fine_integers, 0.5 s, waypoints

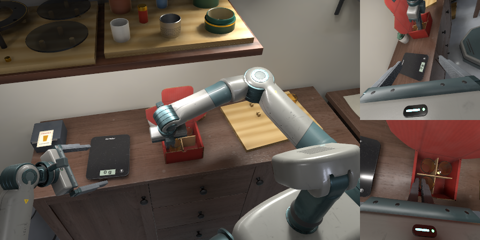R 596 84 68, 31 -16 -94, -28 -96 7, 9. L 544 383 179, 34 -67 -66, -92 -10 -38, 128. Base. Camera -77 363 961, 63 -30 -72, -44 -90 -1
59556,8405,6799,29560,-4022,5020,906,54449,38348,17913,18279,-19401,11652,12800,0,0,0

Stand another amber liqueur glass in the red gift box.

59517,8423,5999,29543,-4014,4983,1407,54426,38341,17918,18281,-19415,11659,12800,-1,0,0
